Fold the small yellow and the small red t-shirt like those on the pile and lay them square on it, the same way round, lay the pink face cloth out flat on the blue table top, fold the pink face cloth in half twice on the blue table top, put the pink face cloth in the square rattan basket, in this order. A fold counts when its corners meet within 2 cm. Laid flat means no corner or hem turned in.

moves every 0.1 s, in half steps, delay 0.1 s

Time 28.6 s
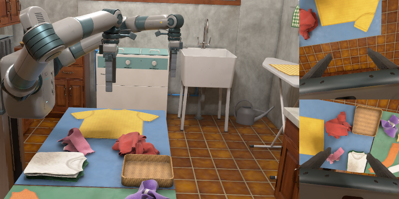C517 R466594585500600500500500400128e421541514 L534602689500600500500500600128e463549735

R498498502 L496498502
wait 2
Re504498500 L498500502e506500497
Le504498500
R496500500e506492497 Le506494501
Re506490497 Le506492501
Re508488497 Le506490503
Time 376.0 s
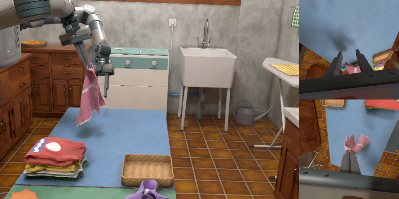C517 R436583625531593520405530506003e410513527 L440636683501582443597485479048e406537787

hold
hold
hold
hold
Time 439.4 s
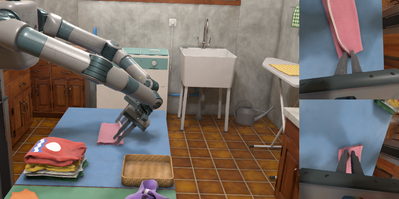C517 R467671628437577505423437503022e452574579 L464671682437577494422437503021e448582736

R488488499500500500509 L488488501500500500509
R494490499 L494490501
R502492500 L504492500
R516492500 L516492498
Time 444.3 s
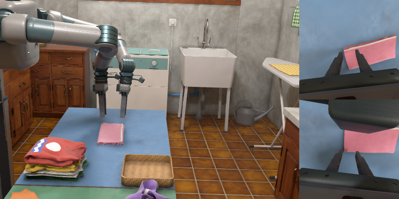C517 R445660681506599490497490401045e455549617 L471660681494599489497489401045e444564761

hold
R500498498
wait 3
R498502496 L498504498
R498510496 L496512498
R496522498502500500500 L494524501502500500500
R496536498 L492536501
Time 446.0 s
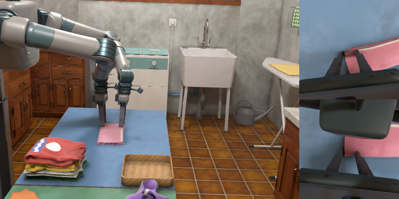C517 R445675680506599492497492400045e453563615 L469675681494599491497491400045e443572758

L498504500502500500500
hold
hold
hold
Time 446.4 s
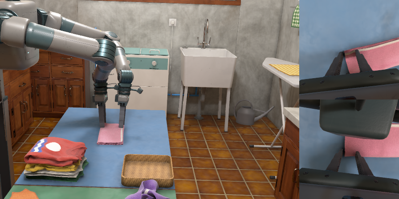C517 R445675680506599491497492400045e453564615 L469675681494599491497491400045e443572758

R498502496502500500496 L498504498502500500496
R498504496 L498506496504500500500
hold
hold
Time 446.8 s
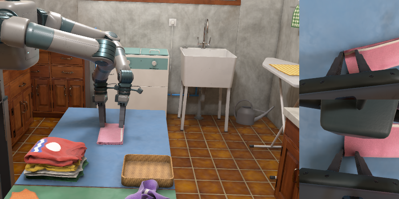C517 R445675680506599492497492400041e453564614 L469675681494599491497491400041e444572758

hold
hold
hold
R497504494502500502495 L498506496500500500495
R497504492500500500490 L497506494500500500490
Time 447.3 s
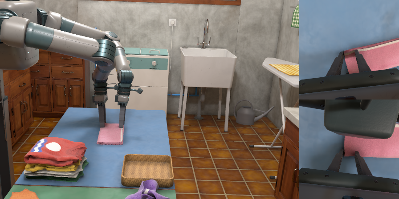C517 R445675680507599492497492400041e453564614 L469675681494600492497492400041e444572758

R497502490 L497506494498500500500
R497504490498500500495 L497506494498500500495
R497504488 L497506492
R497504488496500502495 L497506492498498500495
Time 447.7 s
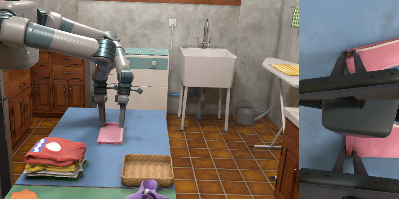C517 R445675680507599492497492400026e453564614 L469675680494599490497490401026e444572758

R497504486 L497506490496500500500
R497504488496500500495 L497506492496500500495
R497504486494500501500 L497506490494500501500
R497504488492500501492 L497506490494500501492
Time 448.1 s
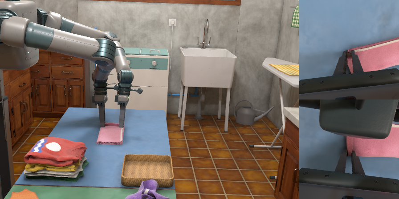C517 R445675678506599490497490401017e453563614 L469675679494599488497488401017e443573758

R497504486492500501492 L497506490492500501492
R497504488492500501495 L497506490492500499494
R497504490494500501495 L497506492494500499494
L497506494498500500494
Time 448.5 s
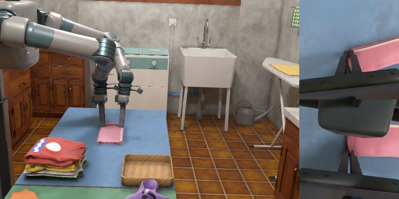C517 R445675677507599486497486401007e453563616 L469675678494599484497484401011e442573759

L498506496500500500494
L498506496500500500495
hold
hold
hold
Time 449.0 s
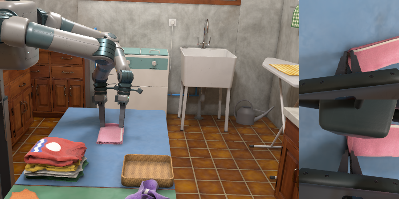C517 R445675677507599484497484401007e453563617 L469675677494598483497483402011e442574760

hold
R497496494502500502500 L498498496502500500500
R497486492504500502500 L497488494506500499500
R497468488508500501500 L497470488510500499500
R497450486512502501500 L498452482514500501500
R498438478520500500500 L499438474522500500500
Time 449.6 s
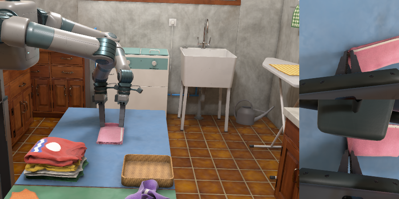C517 R445673676506599486497486401007e454562614 L469673677494599485497485401010e443573759

R499434468528500499500 L501434466530500501500
R500436460532500501500 L502436460534500501500
R502440456534500501500 L504438455536500500500
R502446460532500501500 L504444459532500499500
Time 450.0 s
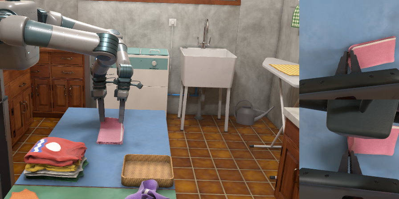C517 R445664672507600498497499400007e457555601 L469664672493600498497498400010e449567749

R501454468528500501500 L503452466528500499500
R498466476520500502500 L502464476520500500500
R498476484514500501500 L500476484514500501500
L499486492508500499500
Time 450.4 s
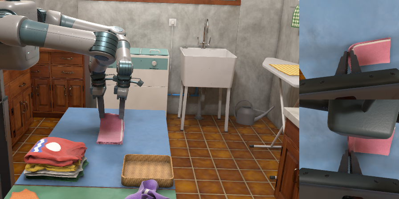C517 R445657667507599513497513401007e457552583 L470657667494599512497512401010e455561735

hold
hold
hold
B500499500
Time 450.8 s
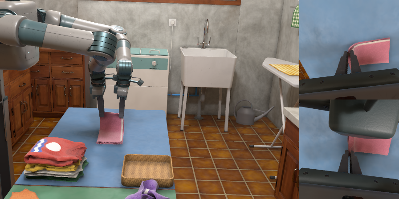C517 R446655665506598517497517402006e457551579 L470655666494598517497517401010e455560732

B500490500
B500475500
B500461500
B500454500
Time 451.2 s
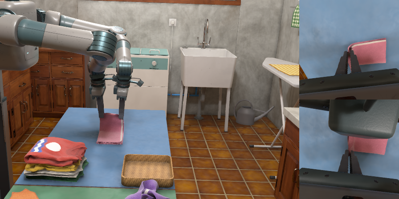C517 R445655662506598516497516401006e457551575 L470655662494598516497516401010e455560728

B500457500
B500468500
B500485500
hold
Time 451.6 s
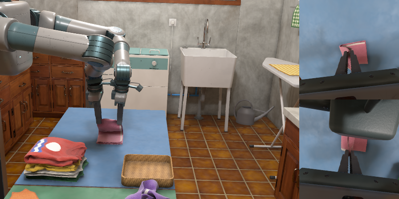C517 R445655640506598518497518402006e457551557 L470655640494598518497518402010e455560709

hold
hold
hold
hold
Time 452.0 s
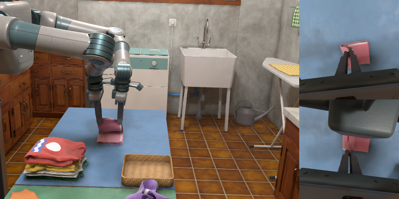C517 R445655644506598517497517401006e457551557 L470655644494598516497516401010e455560710

hold
hold
hold
R498500500502500500500 L498500500502500500500
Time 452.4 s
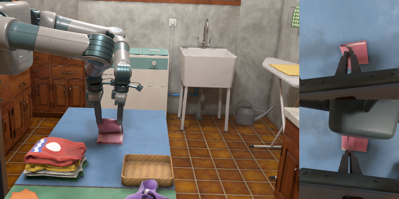C517 R445655642506598517497517402006e457551556 L470655642494598517497517401010e455560709

R498502496504500500500 L498502496504500500500
R499506492510500501500 L499504492510500499500
R499508490516500500500 L501508490516500500500
R499510488520500500500 L501510488520500500500
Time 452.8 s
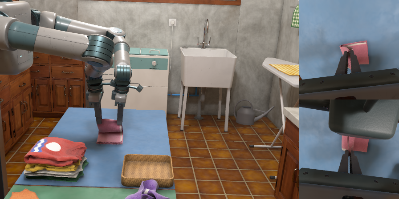C517 R445655642506598520497520402006e456552555 L470655642494598520497520402010e456561707

R499512486524500500500 L501512486524500500500
R499514486526500499500 L500512484526500499500
R501516486528500501500 L502514484526502499500
R499520486528500501500 L502520484526502499500
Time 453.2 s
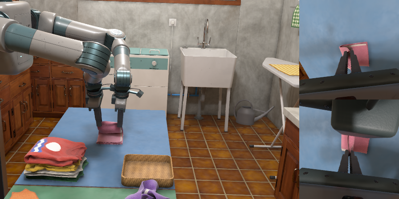C517 R446658640506595531497532405006e454557544 L470658640493594532497532405010e457562697

R501526486528500501500 L502526484526502499500
R499532486528500499500 L501532486526500499500
R499538486526500499500 L501534486526500497500
R499536486524500500500 L499534488524500498500
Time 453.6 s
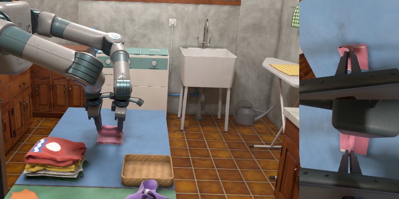C517 R446662637506589545497545411006e449564532 L471662637493589545497545411010e456565683

R499532488520500500500 L499530490520502498500
R497522492516500500500 L499522494514502499500
R498514496 L500514496
R498508500506500499500 L500506500504500500500
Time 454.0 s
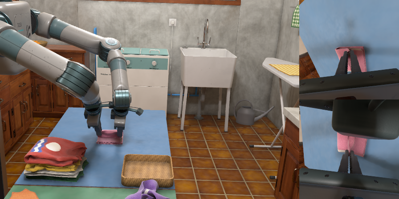C517 R446667635505584554497554416006e443571524 L471667636493584554497554416010e453570672

hold
hold
L498500502
hold
hold
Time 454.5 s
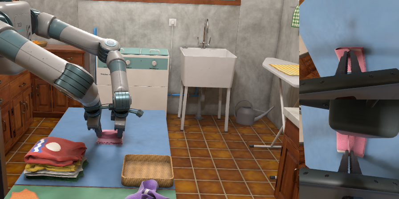C517 R446668635506583556497556417006e442573523 L471668635493583555497555417010e453571670

hold
hold
R496498504
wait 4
R496496500502500500500 L498496500502500500500
R496494498504500500500 L498494496504500500500
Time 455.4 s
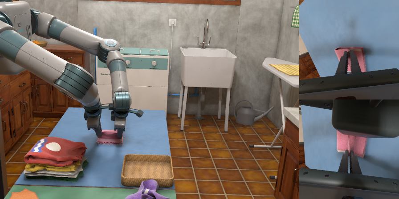C517 R446668636506583556497556417006e442573523 L471668635493583555497555417010e453571670

R496496496506500499500 L499496492506500499500
R495500492510500501500 L499498488508500499500
R495508492510500501500 L499506488510502499500
R497516492508500501500 L499514490508502499500
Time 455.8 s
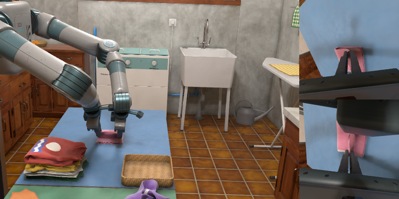C517 R446668635506581558497559419006e440574521 L471668634493581558497558419010e452572667

R497516494506500499500 L499516494506502499500
R496514498 L500514498
R496508500504500500500 L498508500502500498500
hold
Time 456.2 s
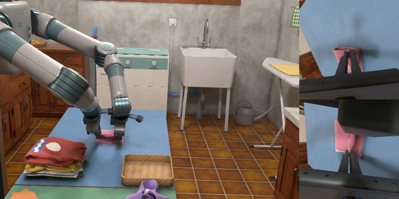C517 R446670634506579561497561421006e438576519 L471670633493579561497561421010e450574661

hold
hold
hold
R499498506 L499496506
R497494510500500500510e511490511 L499494510500500500510
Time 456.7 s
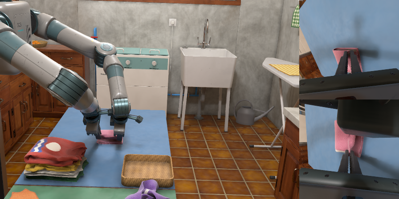C517 R446670634506578562497562422006e438576518 L471670633493579561497561421010e449575661

R497490512e511490513 L499490514
R499488514500500500513 L499490514500500500509
R499488514 L499488514
R498488516500500500510 L497488514500500500510
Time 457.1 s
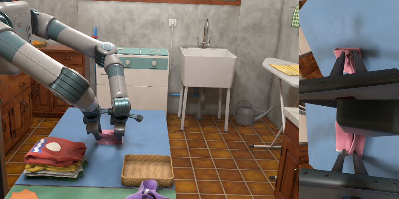C517 R446669635506579562497562422028e439576519 L471670634494579561497561421029e450574662

R498488516 L497488514
R497488514500500500510 L497490514500500500509
L499492510
R499494506
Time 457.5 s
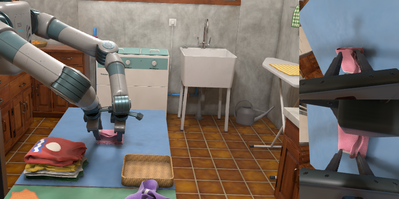C517 R446668637506578562497562422048e440575521 L471668636494579561497561421048e451573665

hold
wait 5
L498498504
hold
hold
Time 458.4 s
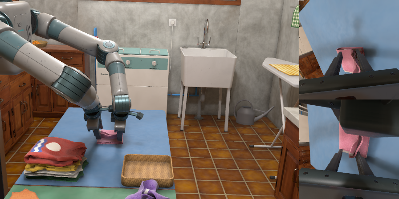C517 R446667638506578562497562422048e440575521 L471668637494579561497561421048e451573665

hold
R498500500498500500500 L498498500498500500500
R498500498496500500500 L498498496496500500500
R497500492492500499500 L497500490492500501500
R497500486490500499500 L498500484488500499500
R496500482486500499500 L498502478484500500500
